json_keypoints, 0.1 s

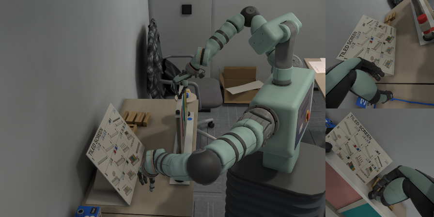R 469 -100 341, 2 0 -100, 91 41 2, 2, tips 13 35 103, 18 47 106, 2 50 103. L 365 363 202, 0 0 -100, -90 44 0, 34, tips 13 -16 105, 20 -63 105, 5 -63 105. Base. Camera -264 1268 1146, 45 -74 -49, -87 -50 -4
{"right": {"points": [467.0, -99.9, 461.1, 459.4, -104.2, 340.9, 479.0, -95.3, 341.3], "thumb": [12.5, 34.7, 102.9], "index": [17.9, 47.0, 105.8], "middle": [2.2, 50.5, 102.8]}, "left": {"points": [365.2, 363.8, 322.3, 340.8, 375.2, 202.3, 389.7, 351.4, 202.4], "thumb": [12.9, -16.0, 104.8], "index": [19.6, -63.0, 105.4], "middle": [5.1, -63.1, 105.2]}, "base": [0.0, 0.0, 0.000]}

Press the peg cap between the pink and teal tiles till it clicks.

{"right": {"points": [467.4, -100.4, 465.6, 457.9, -105.6, 345.4, 480.9, -95.2, 345.8], "thumb": [10.5, 27.5, 105.6], "index": [17.9, 46.0, 104.3], "middle": [3.1, 46.5, 105.6]}, "left": {"points": [365.2, 363.6, 322.3, 340.7, 375.1, 202.3, 389.7, 351.2, 202.4], "thumb": [13.0, -15.8, 104.8], "index": [19.5, -63.6, 105.7], "middle": [5.3, -63.2, 105.5]}, "base": [0.1, 0.1, 0.000]}
